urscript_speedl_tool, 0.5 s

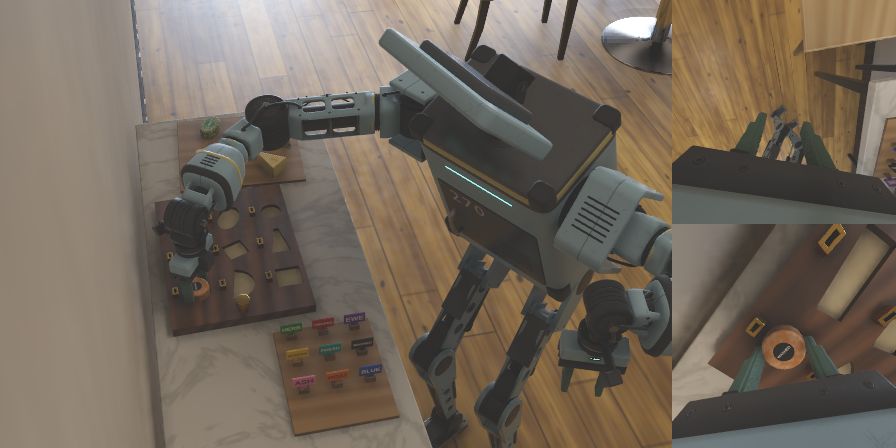R -292 1403 1307, 0 100 1, 35 -1 94, 55. L 450 1259 939, 0 100 0, -99 0 16, 48. Base. Camera 1441, 1 68 73, 100 -1 0

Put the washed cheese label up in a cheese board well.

speedl(in_tool([0.000, 0.001, 0.000, 0.00, 0.00, 0.00]), a=5) # right
rq_move(92) # right
speedl(in_tool([0.000, 0.000, 0.000, 0.00, 0.00, 0.00]), a=5) # left
rq_move(144) # left
set_base([0.000, 0.000, 0.000])
